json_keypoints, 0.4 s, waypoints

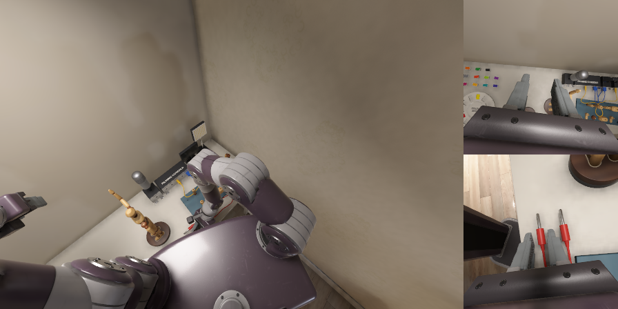R 231 73 18, -25 53 -81, 90 44 0, 26. L 322 423 477, 54 22 -82, 38 -93 0, 40. Base. Camera 8 -23 923, 54 -20 -82, -34 -94 0
{"right": {"points": [260.9, 10.3, 115.4, 209.8, 63.3, 17.8, 251.3, 83.5, 18.0]}, "left": {"points": [257.2, 396.9, 575.2, 333.0, 394.8, 477.5, 310.4, 450.8, 477.3]}, "base": [0.0, 0.0, 0.000]}

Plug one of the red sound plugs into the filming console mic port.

{"right": {"points": [260.1, 10.5, 114.4, 221.3, 68.7, 16.4, 239.4, 77.5, 16.5]}, "left": {"points": [257.8, 397.0, 575.3, 333.5, 394.9, 477.4, 310.9, 450.8, 477.3]}, "base": [0.2, 0.0, 0.000]}
